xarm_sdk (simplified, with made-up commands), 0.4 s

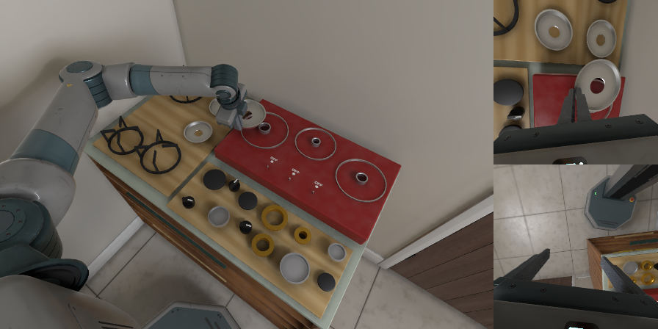R 362 -356 297, -1 0 -100, 0 100 0, 128. L 641 444 128, 28 15 -95, 84 44 31, 5. Base. Camera 256 -64 827, 36 43 -83, 77 -64 0
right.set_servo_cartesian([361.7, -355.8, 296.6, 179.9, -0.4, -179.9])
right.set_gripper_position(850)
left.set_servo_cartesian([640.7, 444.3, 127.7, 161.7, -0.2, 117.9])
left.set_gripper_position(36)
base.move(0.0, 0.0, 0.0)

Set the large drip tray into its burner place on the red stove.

right.set_servo_cartesian([361.6, -356.0, 295.9, 180.1, -0.4, -179.9])
left.set_servo_cartesian([666.0, 386.1, 120.8, 161.6, 0.1, 105.9])
left.set_gripper_position(0)
base.move(0.1, 0.0, 0.0)
